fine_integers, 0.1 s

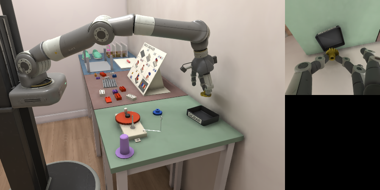R 865 -171 161, 28 5 -96, 7 100 8, 18, tips 0 -23 175, 30 94 176, 0 18 177, -30 94 176. Base. Camera 419 -1021 535, 15 90 -41, 99 -16 0
86508,-17080,16102,1088,28571,944,1753,0,-2273,17534,3034,9428,17590,0,1811,17705,-3034,9427,17591,0,0,0

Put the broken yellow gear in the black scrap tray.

86539,-17080,16088,1089,28566,946,306,0,-1320,17230,3034,9425,17588,0,589,17238,-3034,9424,17589,11,0,0
